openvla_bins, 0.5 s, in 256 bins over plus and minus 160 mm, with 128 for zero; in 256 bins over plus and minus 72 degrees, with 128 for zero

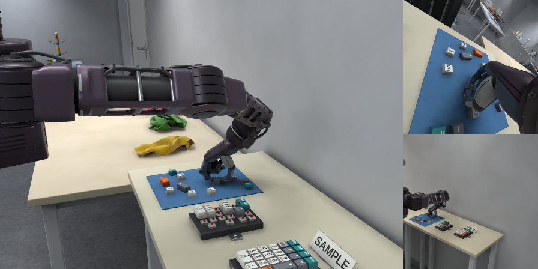R 40 121 1060, 4 96 29, -97 -3 24, 6, tips 15 25 90, 15 52 91, 5 36 58, -8 34 52, -17 33 47. Base. Camera 428, -4 -96 -29

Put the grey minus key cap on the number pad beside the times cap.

132 110 99 129 161 138 0 128 129 128 128 127 128 128 128 126 128 128 126 127 129 125 128 128 128
